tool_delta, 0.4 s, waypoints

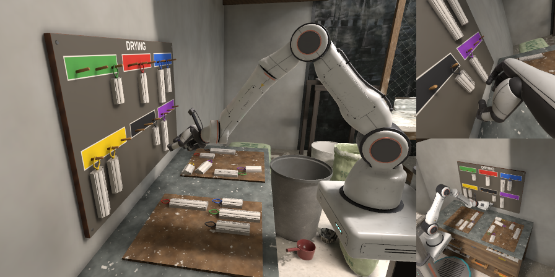R -169 392 1078, -85 50 17, 19 0 98, 33, tips 22 29 160, 22 104 161, 9 62 105, -14 57 94, -30 55 84. Base. Camera 1382, 0 32 95, 100 1 0

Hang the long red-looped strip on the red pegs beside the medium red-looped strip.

R403426478500442501499t500500500i500500500m500500500l500500500
